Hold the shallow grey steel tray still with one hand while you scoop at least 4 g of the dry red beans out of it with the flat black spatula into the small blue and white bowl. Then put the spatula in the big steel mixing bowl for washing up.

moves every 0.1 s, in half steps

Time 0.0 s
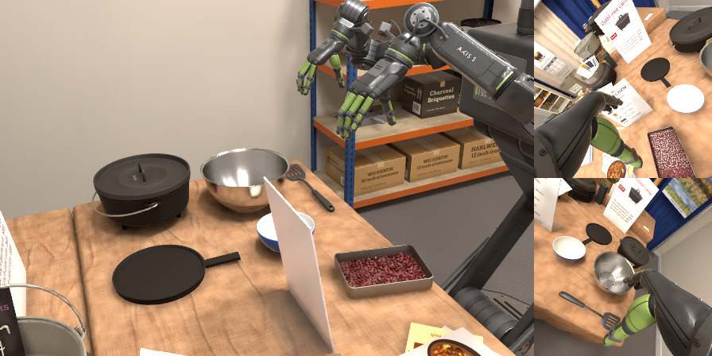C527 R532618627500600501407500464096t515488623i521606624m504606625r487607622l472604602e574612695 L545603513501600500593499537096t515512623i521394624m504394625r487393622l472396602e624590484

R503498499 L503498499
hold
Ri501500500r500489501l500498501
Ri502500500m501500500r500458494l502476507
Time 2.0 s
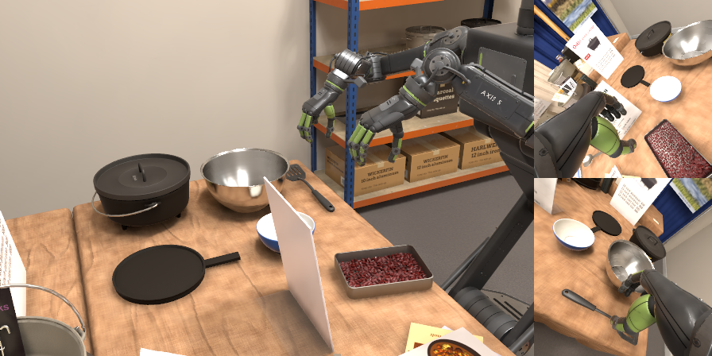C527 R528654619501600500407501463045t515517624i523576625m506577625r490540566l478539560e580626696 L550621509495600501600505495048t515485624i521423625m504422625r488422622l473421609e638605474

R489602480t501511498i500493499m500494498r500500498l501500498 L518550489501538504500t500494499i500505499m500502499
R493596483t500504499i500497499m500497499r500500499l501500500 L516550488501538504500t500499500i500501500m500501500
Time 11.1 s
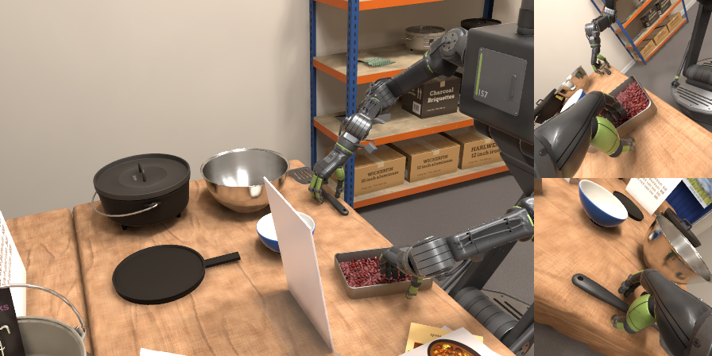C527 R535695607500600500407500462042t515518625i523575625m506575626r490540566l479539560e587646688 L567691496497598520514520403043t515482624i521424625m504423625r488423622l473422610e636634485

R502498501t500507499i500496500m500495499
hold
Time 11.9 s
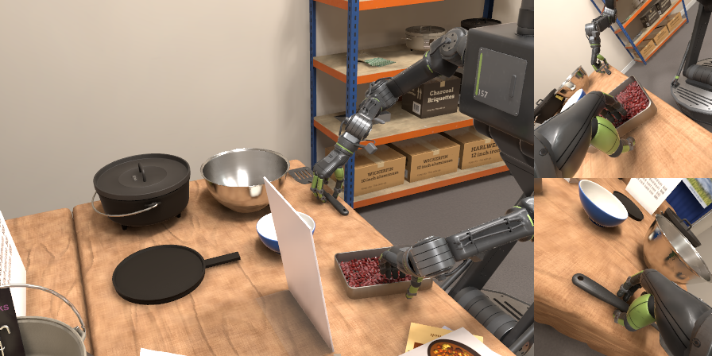C527 R535695607500600500407500462022t515528624i523566625m506565625r490540566l479539560e587646688 L567691496497598520514520403043t515482624i521424625m504423625r488423622l473422610e636634485

Rt500504500i500496500m500495500
Rt500504500i500496500
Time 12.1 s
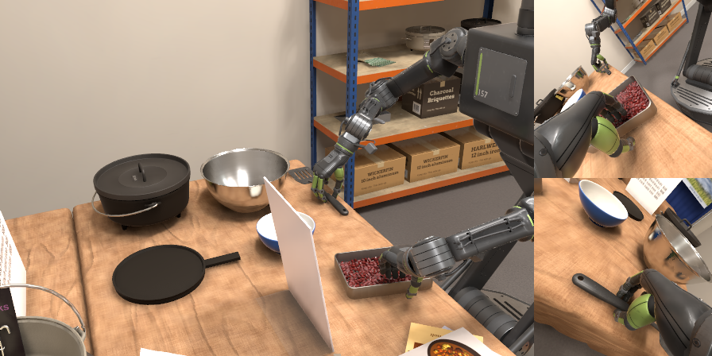C527 R535695607500600500407500462018t515529624i523563625m506562625r490540566l479539560e587646688 L567691496497598520514520403043t515482624i521424625m504423625r488423622l473422610e636634485

Rt500504500i500496500m500495500
Rt500499500i500495500m500501500
Rt501508498i500496499m500496498r500501499l500500499
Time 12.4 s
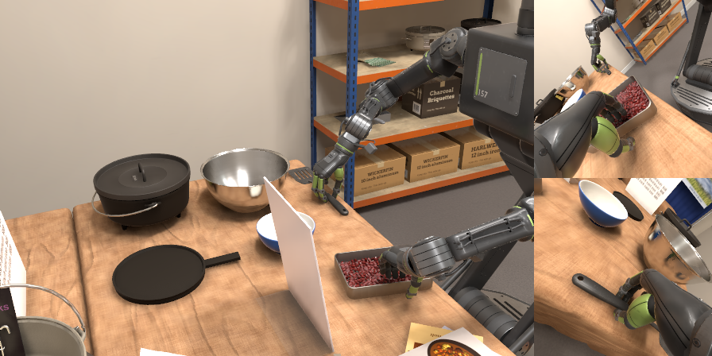C527 R535695607500600500407500462017t515529625i524562626m506561626r490540566l479539560e587646688 L567691496497598520514520403043t515482624i521424625m504423625r488423622l473422610e636634485

Rt502519494i499493497m500492496r500500497l500500497
Rt503527490i498490496m499488495l501500497
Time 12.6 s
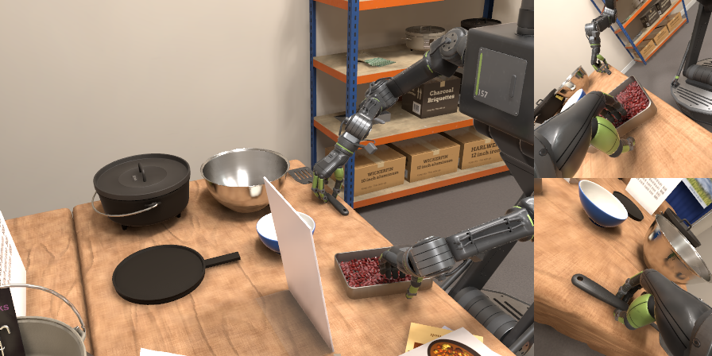C527 R535695607500600500407500462016t515530624i524561626m506560625r490540565l479539559e587646688 L567691496497598520514521403043t515482624i521424625m504423625r488423622l473422610e636634485

Rt503525491i498489496r500500497
Ri498488496m499488495r500500497l501501497
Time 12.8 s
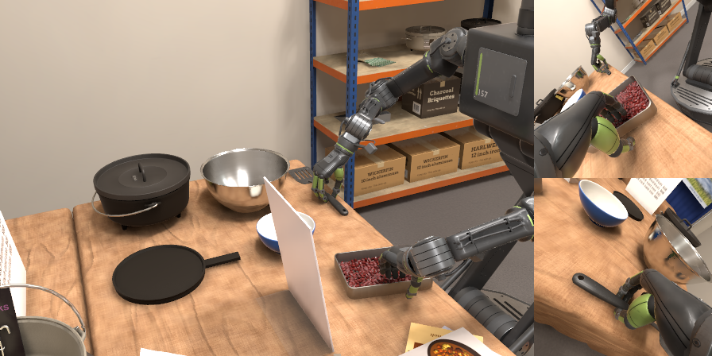C527 R535695607500600500407500462014t515532624i524561625m506560625r490540563l479539557e587646688 L567691496497598520514520403043t515482624i521424625m504423625r488423622l473422610e636634485

Rr500500497
Rr500500497l500500498
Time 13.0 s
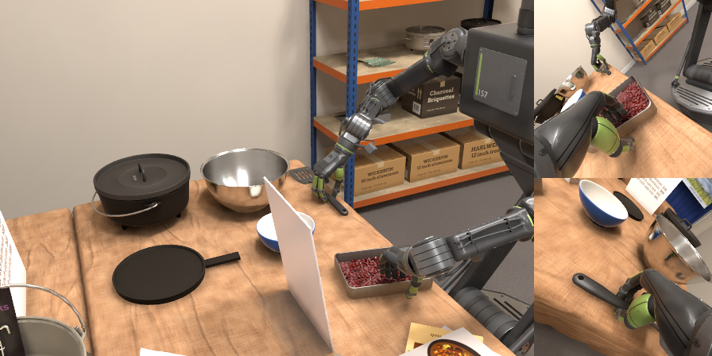C527 R535695607500600500407500462013t515532624i524561625m505560625r491540561l479540555e587646688 L567691496497598520514521403043t515482624i521424625m504423625r488423622l473422610e636634485

Rr500500497l500500498 Lt500495500i500505500m500505500r500505500l500503500
R502492501
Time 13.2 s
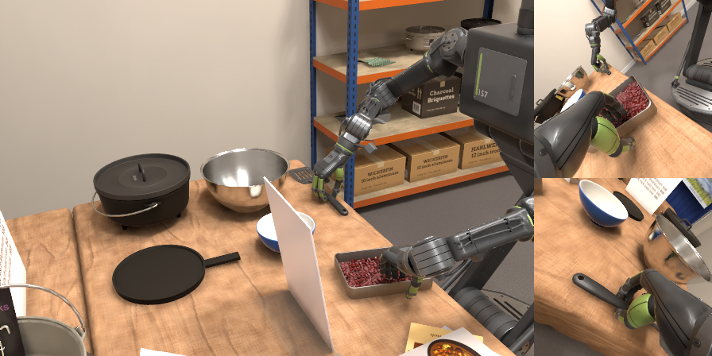C527 R535695607500600500407500462013t515532624i524561625m506560625r491540559l479540554e587646688 L567691496497598520514520403042t515481624i521425625m504424625r488424622l473422610e636634485

R502484501e493490502 Lm500505500r500505500l500503500
R502474501t502524491r499501498l500501498 Lt500497500i500504500m500505500r500505500l500503500
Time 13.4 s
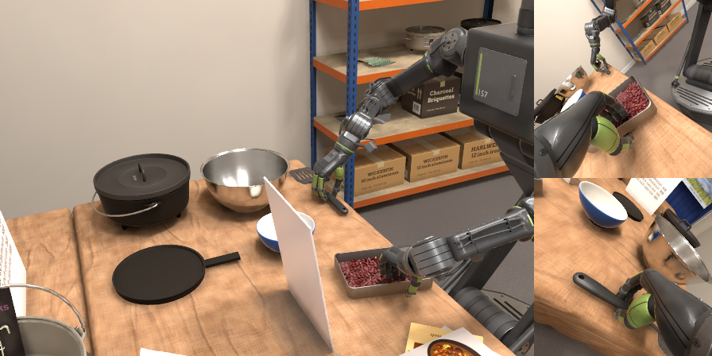C527 R535694607500600500407500462013t515532624i524561625m506560625r491540558l479540553e587645688 L567691496497598520514520403034t515478624i521428625m504428625r488428622l473424610e636634485

R503466499 Lt500497500i500504500m500505500r500505500l500503500
R509458492500496500500 Lt500497500i500504500m500505500r500505500l500504500
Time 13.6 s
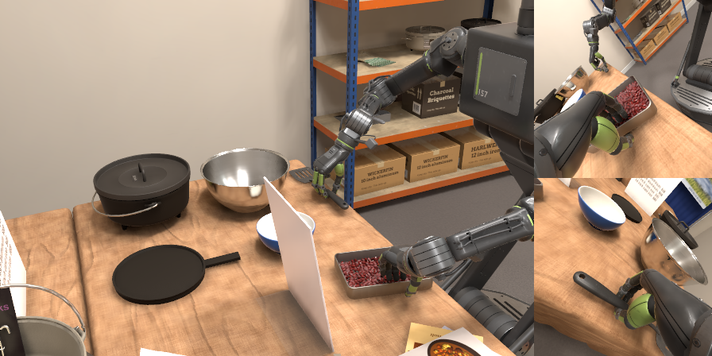C527 R535691607500600500407500462013t515532624i524561625m506560625r490540557l479541552e586644688 L567691496497598520514520403030t515476624i521431625m504432625r488431622l473426610e636634485

R518456483500492500500r500502499l500501499 Lt500497500i500504500m500505500r500505500l500504500
R531460468498484499500 Lt500496500i500504500m500505500r500505500l500504500
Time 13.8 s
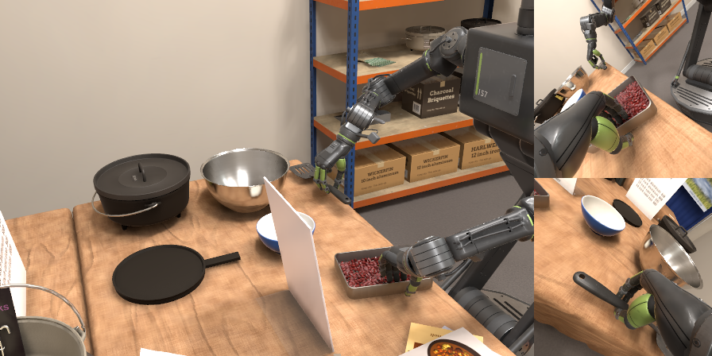C527 R536687606500600500408500460013t515532624i524561625m506560625r490541557l479541551e585643688 L567691496497598520514520403027t515475624i521433625m504434625r488434622l473428610e636634485

R546466453495478496500 Li500504500m500505500r500505500l500505500
R556472440495472496500 Lt500496500i500504500m500505500r500505500l500505500
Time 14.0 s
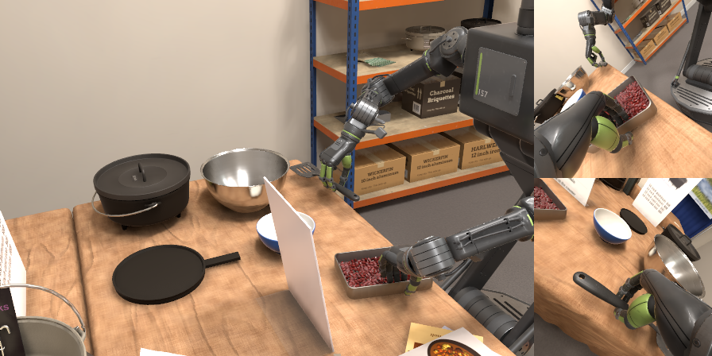C527 R541683600501600498412500452013t515532624i524561625m506560625r490542556l478542551e584643686 L567691496497598520514520403021t515472624i521436625m504438626r488438622l472432610e636634485

R566478430493466496500 Lt500496500i500504500m500505500r500505500l500506500
R569478425493464496500 Lt500496500i500504500m500505500r500505500l500506500
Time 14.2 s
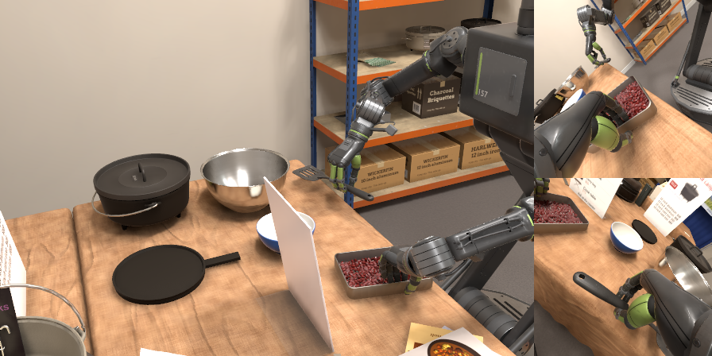C527 R548680593503600496419500442013t515532624i524561625m506560625r490542556l478542551e582644683 L567691496497598520514520403016t516470624i521438625m504441626r488441622l472435610e636634485

R569478425493464496500 Lt499496500i500505500m500506500r500505500l500506500
R570478423494464494500e478510449 Lt499496500i500505500m500506500r500506500l500506500
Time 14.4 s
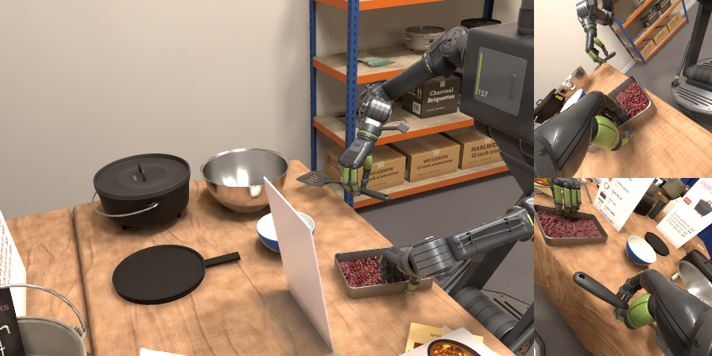C527 R556678584506600494427500432013t515532624i524561625m506560625r490542556l478542551e581646678 L567691496497598520514520403010t515468624i521441625m504444626r488444622l472439610e636634485

R570478423494464494500e477508445 Lt500496500i500505500m500506500r500505500l500506500
R569478425495464494500 Lt500496500i500505500m500501499r500501499l500506500
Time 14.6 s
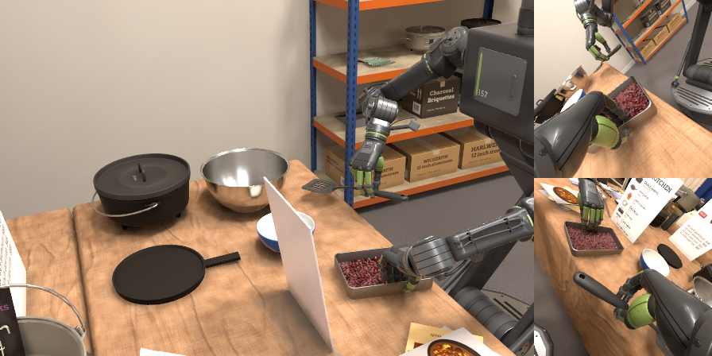C527 R563676576509599493437500422013t515532624i524561625m506560625r490542556l478542551e578647672 L566691496497598520514521403005t515465624i521444625m504447626r487446622l472443610e636634485

R569480425496464492500 Lt500495500i500505500r500500499
R569480425496464492500 Lt500495500i500504500
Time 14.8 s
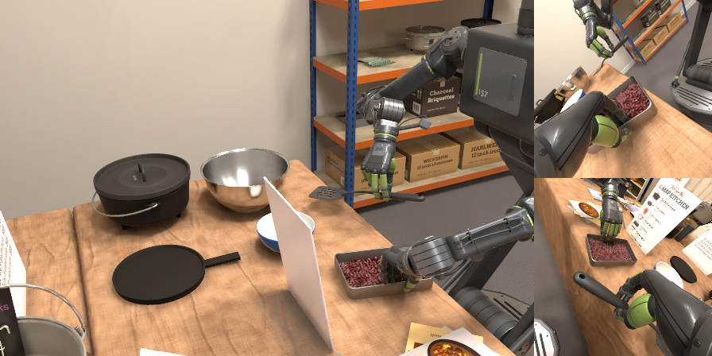C527 R571674568513599493448501415013t515532624i524561625m506560625r490542556l478542551e576648665 L567691496497598520514520403002t515463624i521447626m504447626r487446622l472446610e636634485

R569478425494464492500 Lt500499500i500501500m500501500l500504499
R569478425496464492500 Lt501491496i499506497m500505498r500502499
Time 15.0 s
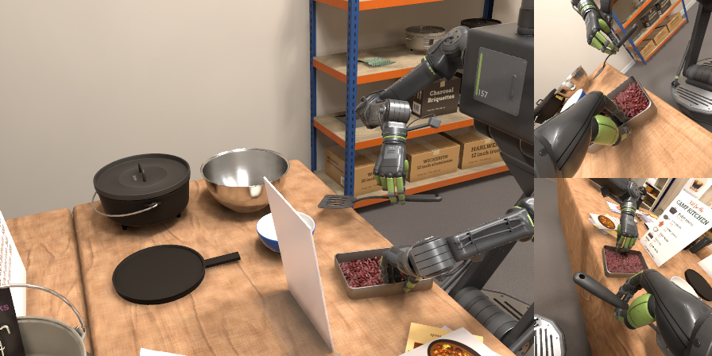C527 R578672559517598493460501408013t515532624i524561625m506560625r490542556l478542551e575649657 L567691496497598520514521403001t515462625i521447626m504446626r487446622l472448609e636634485

R569478425496466492500 Lt502482492i499511495m500507497r501503499
R569478425497466491500 Lt503476489i499514494m501508496r501504498l501501500
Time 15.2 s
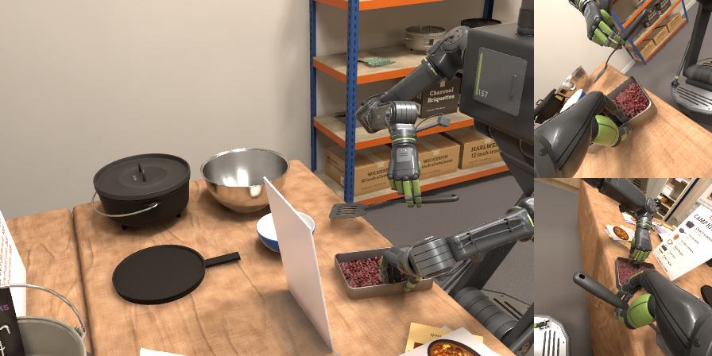C527 R586670551520598495473501404013t515532624i524561625m506560625r490542556l478542551e574649648 L567691496497598520514521403000t515461624i521448625m504447625r487446621l472449609e636634485

R569480425499464491500 Li499513494
R570478423498464493500 Ll501502500
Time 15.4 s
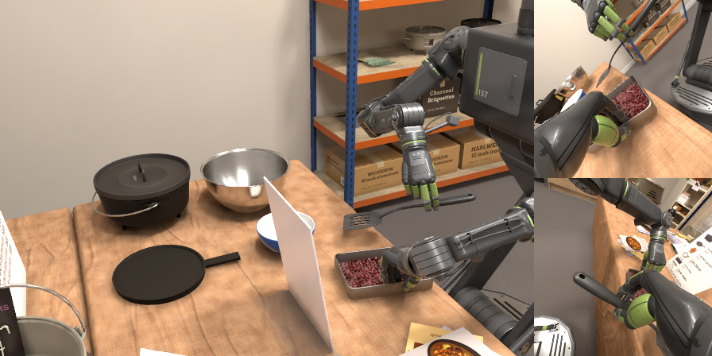C527 R592669545523597497483501402013t515532624i524561625m506560625r490542556l478542551e574648638 L567691496497598520514520403000t515461624i521448625m504448625r488447621l472449609e636634485

R567478426498466493500 Lr500503499
R559480437498470493500 Ll501502499
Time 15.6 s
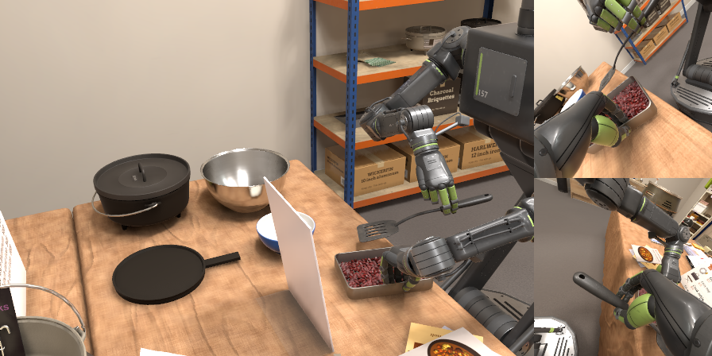C527 R601666534527596501499501400013t515532624i524561625m506560625r490542556l478542551e575646628 L567691496496598520514521403000t515461623i520448625m505448625r488447621l472450610e636634485

R550484448498476493500
R535488463499482496500
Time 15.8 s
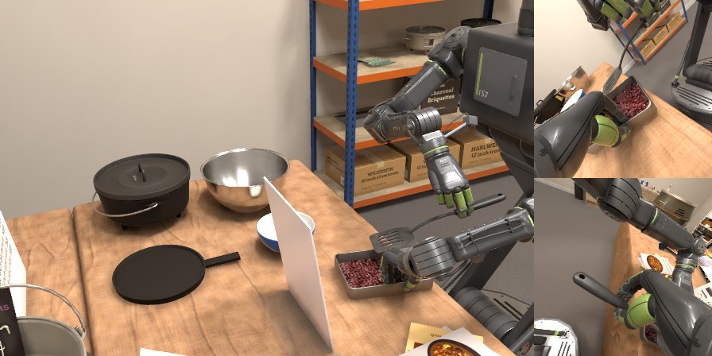C527 R606665528529596503509501400013t515532624i524561625m506560625r490542556l478542551e576645620 L567691496496598520514521403000t515461623i520448625m505448625r487447621l472450609e637634485

R524492478499488497500
R511494491
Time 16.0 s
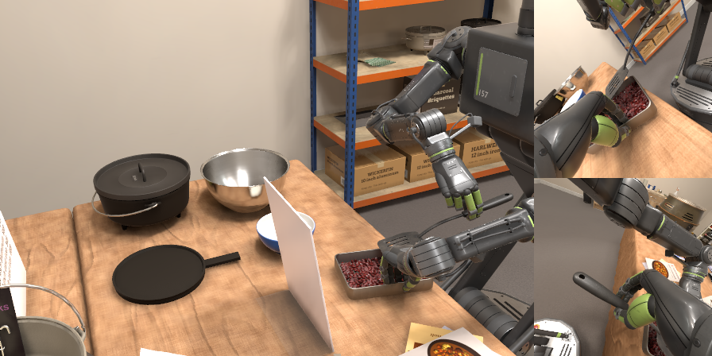C527 R609664525530595505514501401013t515532624i524561625m506560625r490542556l478542551e577644616 L567691496496598520514521403000t515461623i520448625m505448625r487447621l472450609e636634485

hold
hold
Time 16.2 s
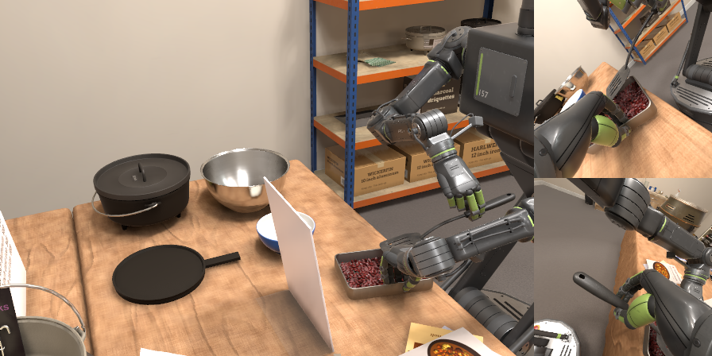C527 R609664525530595505514500401013t515532624i524561625m506560625r490542556l478542551e577644616 L567691496497598520514520403000t515461623i520448625m505448625r487447621l472450609e636634485

hold
hold
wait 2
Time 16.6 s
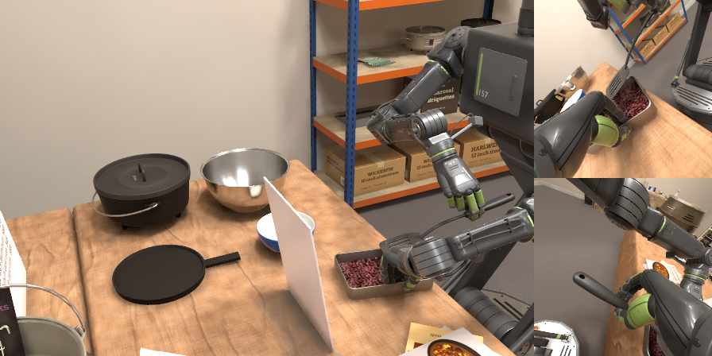C527 R609664525530595504514500401013t515532624i524561625m506560625r490542556l478542551e577644616 L567691496497598520514520403000t515461624i520448625m505448625r487447621l472450609e636634485

R501498504 L503494503
hold
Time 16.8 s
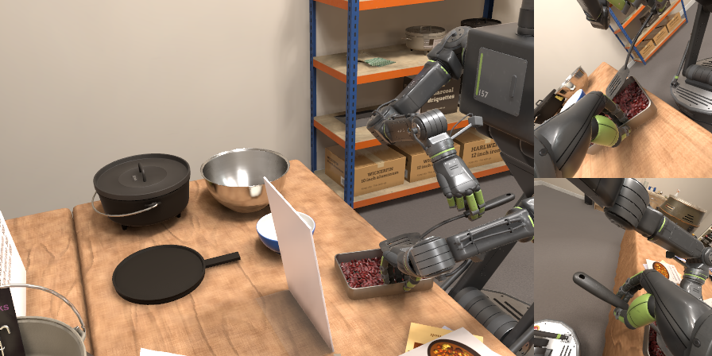C527 R609664525530595504514500401013t515532624i524561625m506560625r490542556l478542551e577644616 L567691496497598520514520403000t515461624i520448625m505448625r487447621l472450609e637634485

hold
hold
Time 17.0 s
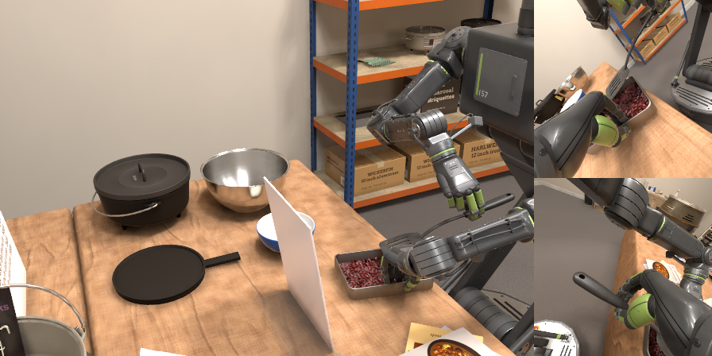C527 R609664525530595504514500401013t515532624i524561625m506560625r490542556l478542551e577644616 L567691496497598520514520403000t515461624i520448625m505448625r487447621l472450609e637634484

R496502505501496498500
R491506510501494496500
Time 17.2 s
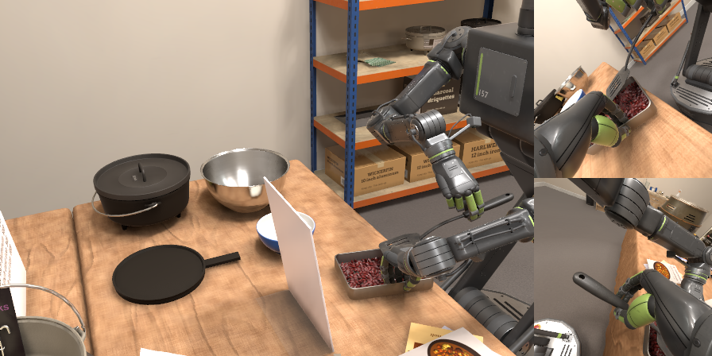C527 R609664525531595505515500401013t515532624i524561625m506560625r490542556l478542551e577644616 L567691496497598520514520403000t515461624i520448625m505448625r487447621l472450609e637634484

R485514516502490494500
R480522519502486492500
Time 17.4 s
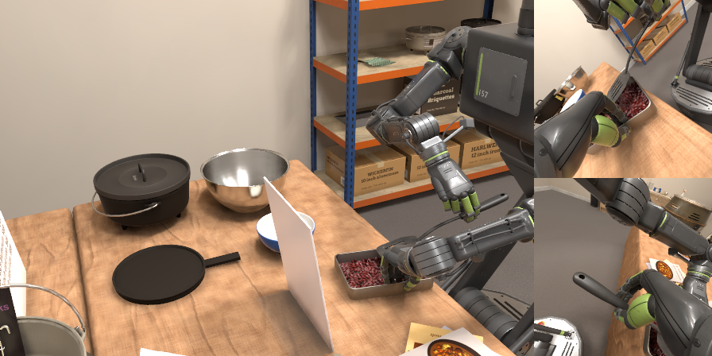C527 R607667527533594508520501402013t515532624i524561625m506560625r490542556l478542551e577644618 L567691496497598520514520403000t515461624i520448625m505448625r487447621l472450609e637634484

R479526514503486490500
R482526509502490492500
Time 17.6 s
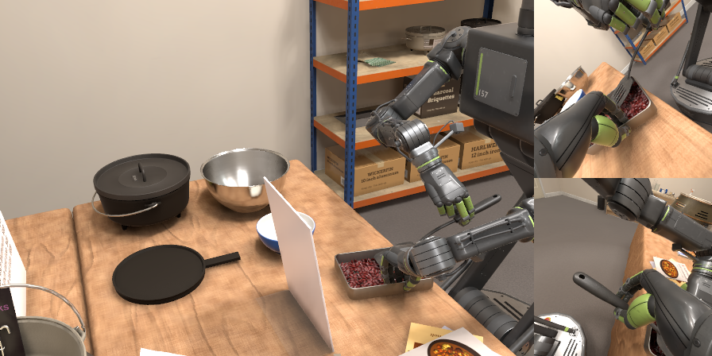C527 R604670528536593510525501403013t515532624i524561625m506560625r490542556l478542551e577645619 L567691496497598520514520403000t515461624i520448625m505448625r487447621l472450609e637634484

R484526505
R482524503
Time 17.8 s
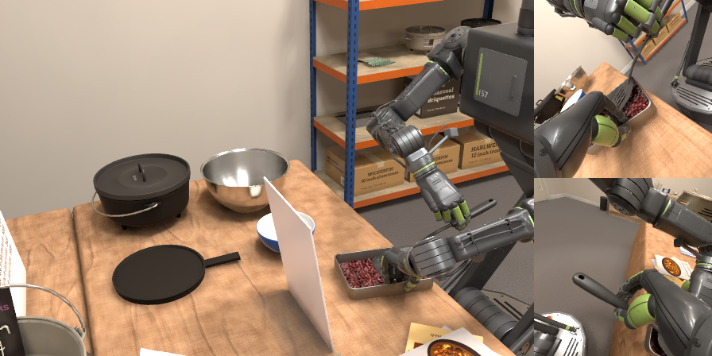C527 R603672528537592511526501403013t515532624i524561625m506560625r490542556l478542551e577646619 L567691496497598520514521403000t515461624i520448625m505448625r487447621l472450609e637634484

R481522500498500506500
R479522500497500510500
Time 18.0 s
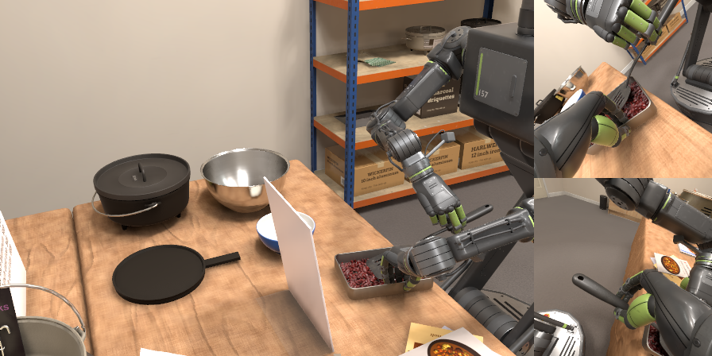C527 R600676528535593510526501403013t515532624i524561625m506560625r490542556l478542551e578646619 L567691496497598520514520403000t515461624i520448625m505448625r487447621l472450609e637634484

R477520499496500511500
R475516501497500510500
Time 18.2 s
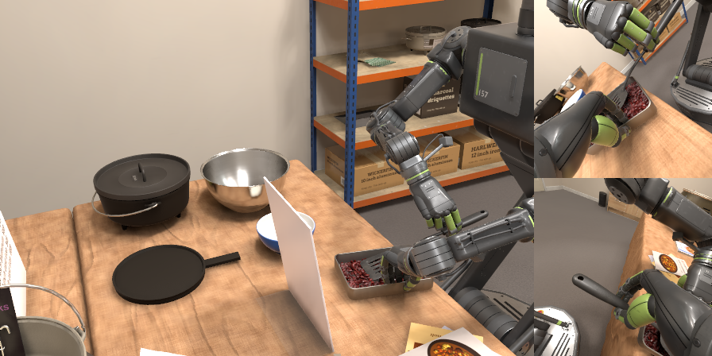C527 R597678528531595510526501403013t515532624i524561625m506560625r490542556l478542551e577646620 L567691496497598520514520403000t515461624i520448625m505448625r487447621l472450609e637634484

R473514500497500510500
R471512497497500510500
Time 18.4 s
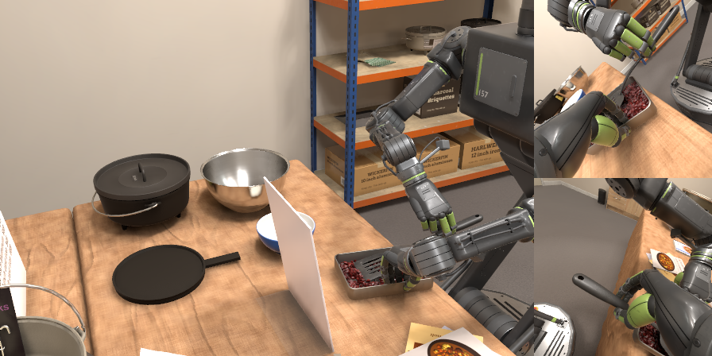C527 R595679528529595509526501403013t515532624i524561625m506560625r490542556l478542551e577646620 L567691496497598520514520403000t515461624i520448625m505448625r487447621l472450609e637634484

R471510497498500508500
R473508498498500506500
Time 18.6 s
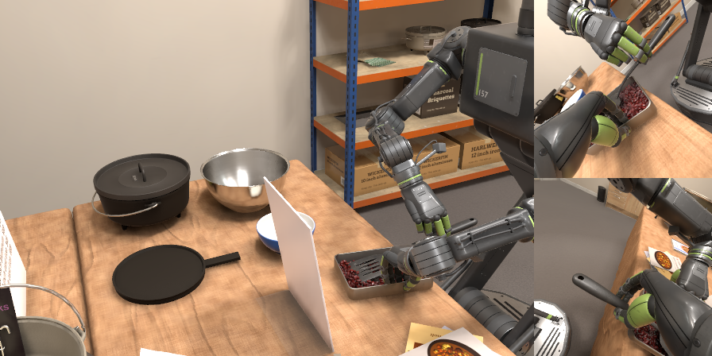C527 R591681527526596508526501404013t515532624i524561625m506560625r490542556l478542551e577645620 L567691496497598520514521403000t515461623i520448625m505448625r487447621l472450609e637634484

R475510499498500508500
R479512500497500510500
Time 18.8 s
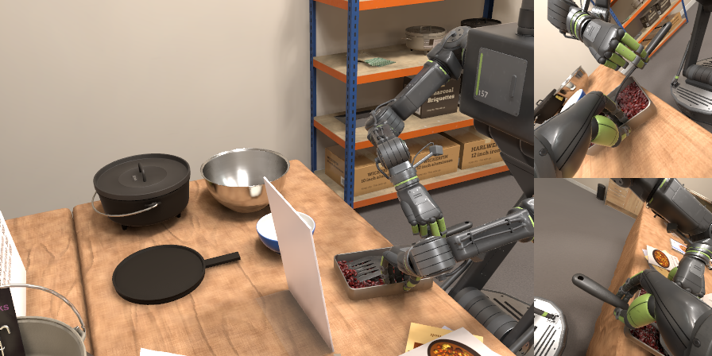C527 R588683526523597507526501404013t515532624i524561625m506560625r490542556l478542551e577645620 L567691496497598520514521403000t515461623i520448625m505448625r487447621l472450609e637634484

R489518503496502511500 Lt502478491l500501500
R499520504496502513500
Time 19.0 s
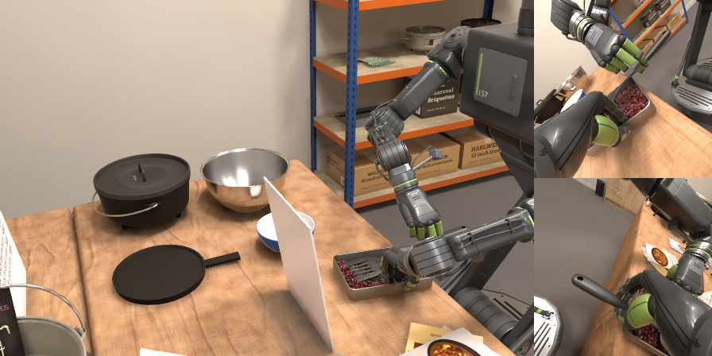C527 R587685527518598506526501403013t515532624i524561625m506560625r490542556l478542551e577645620 L567691496497598520514521403000t515460624i520448625m505448625r487447621l472451609e637634484

R505520504495500515500
R507518504495500517500
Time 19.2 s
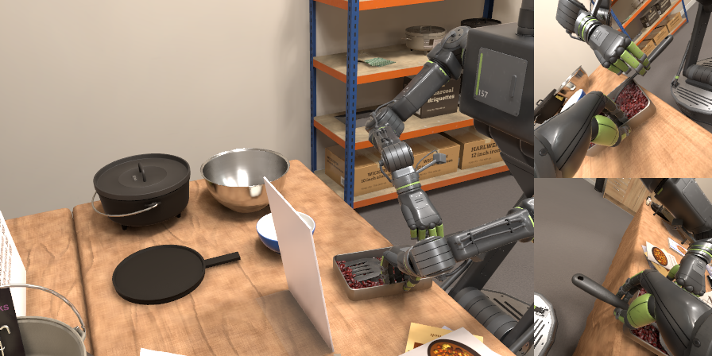C527 R587687527512599504526501403013t515532624i524561625m506560625r490542556l478542551e577646621 L567691496497598520514521403000t515460624i520448625m505448625r487447621l472451609e637634484

R511514505497500516500 L501496503
R511508505497500516500
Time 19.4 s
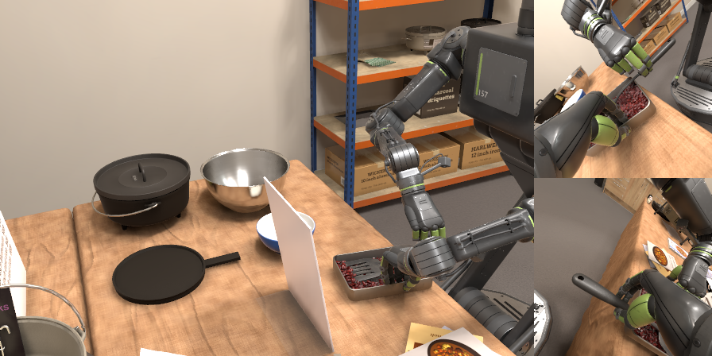C527 R588689527506600504526502403013t515532624i524561625m506560625r490542556l478542551e577648622 L567691496497598520514521403000t515460624i520448625m505448625r487447621l472451609e637634484

R511506504495500515500
R511504504496500513500e498502508
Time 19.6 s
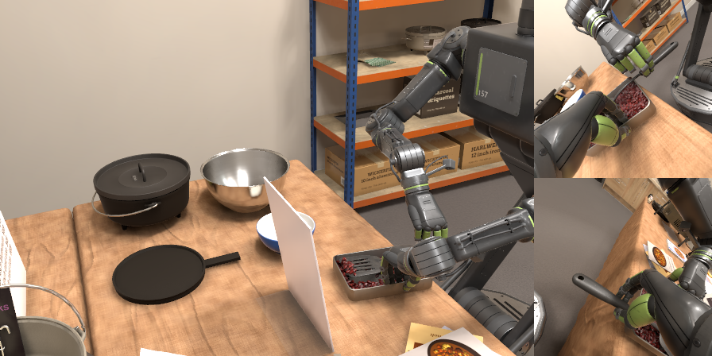C527 R589690527501600502526501403013t515532624i524561625m506560625r490542556l478542551e578648623 L567691496497598520514521403000t515460624i520448625m505448625r487447621l472451609e637634484

R511502504497500510500i498487495m500488494r500501500e497498503 Le496492499
R507496504498500506500
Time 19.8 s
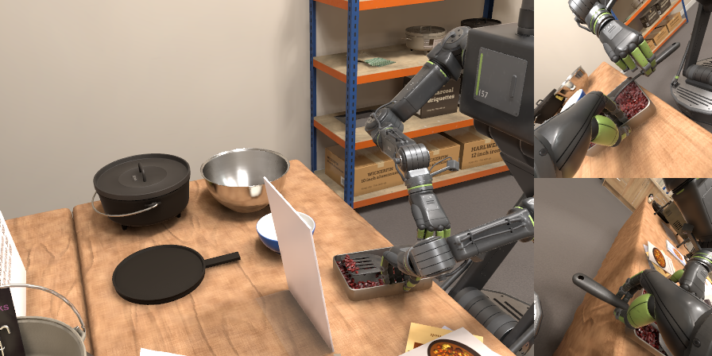C527 R590690527498600501526501403013t515532624i524561625m506560625r490543556l478542551e577648624 L567691496497598520514521403000t515460624i520448625m505448625r487447621l472451609e637633484

R505492504499500504500
R504486501
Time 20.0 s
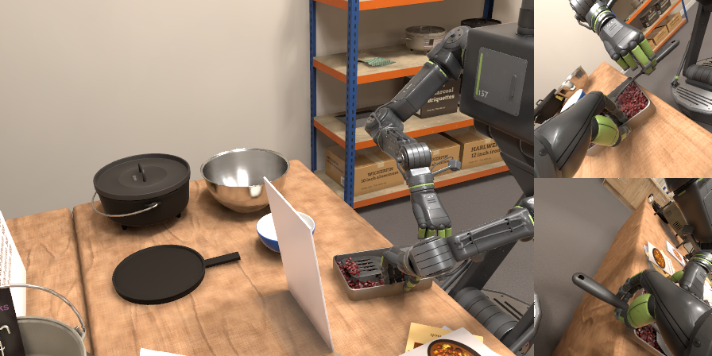C527 R590689527497600501526502403013t515532624i524560625m506560625r490543556l478542551e577648624 L567691496497598520514520403000t515460624i520448625m505448625r487447621l472451609e637633484

R504478501499500502500
R508470500
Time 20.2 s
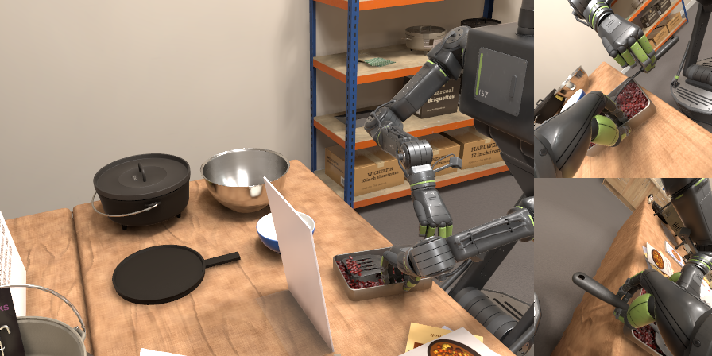C527 R590687527496600501526502403013t515532624i524560625m506560625r490543556l478542551e577647624 L567691496497598520514521403000t515460624i520448625m505448625r487447621l472451609e637633484

R510466501
R512466502
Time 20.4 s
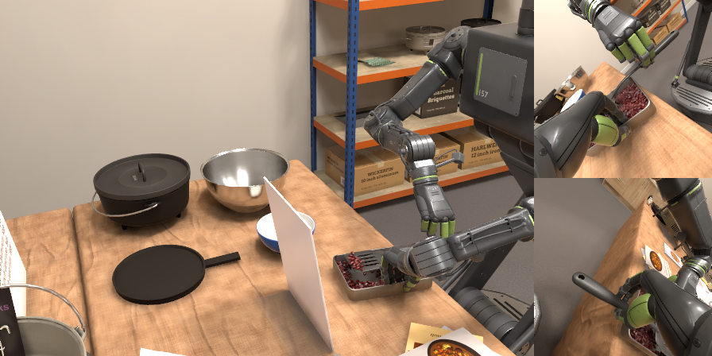C527 R591684527496600501526501403013t515532624i524560625m506560625r490543556l478542551e576646623 L567691496497598520514521403000t515460624i520448625m505448625r487447621l472451609e637633484

R512466502
R512466502501500498500
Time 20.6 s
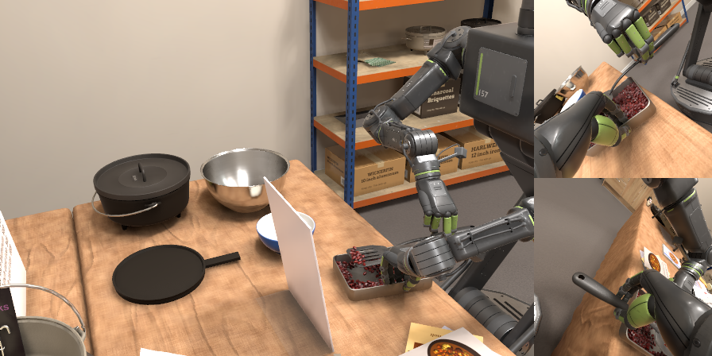C527 R593680527496600501526501403013t515532624i524560625m506560625r490543556l478542551e576645623 L567691496497598520514521403000t515460624i520448625m505448625r487447621l472451609e637633484

R508472502
R506482502
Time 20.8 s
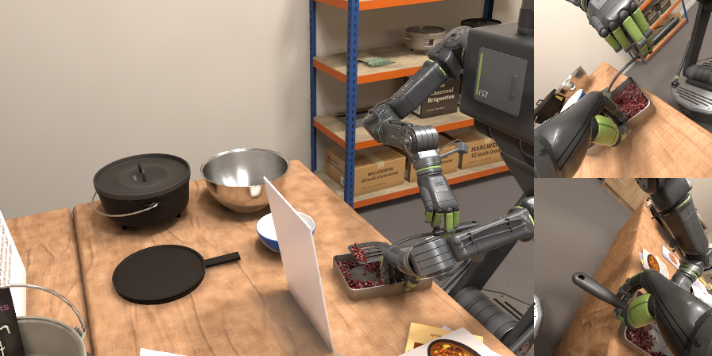C527 R593678527497600501525502403013t515532624i524560625m506560625r490543556l478542551e575644622 L567691496497598520514521403000t515460624i520448625m505448625r487447621l472451609e637633484

hold
hold
